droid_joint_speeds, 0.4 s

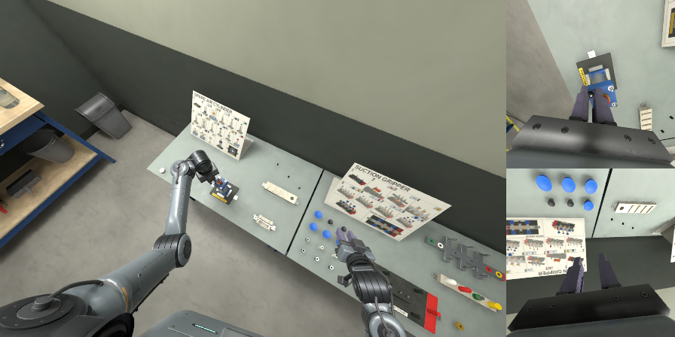R joints -38 12 11 136 -20 -51 26, 363 -300 314, 71 0 -71, 0 100 -1, 30. L joints 15 0 21 78 -61 -95 -92, 481 307 182, 0 -1 -100, 74 -67 0, 13. Torso joints 700. Base. Head 15 64. Camera 220 16 992, 42 11 -90, 26 -97 0

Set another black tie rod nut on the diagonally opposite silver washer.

[0.00, 0.00, 0.00, 0.00, 0.00, 0.00, 0.00, 0.68, -0.11, -0.04, 0.00, 0.20, 0.55, -0.06, 0.76, 0.86, 0.000, 0.000, 0.000, 0.000, 0.00, 0.00]
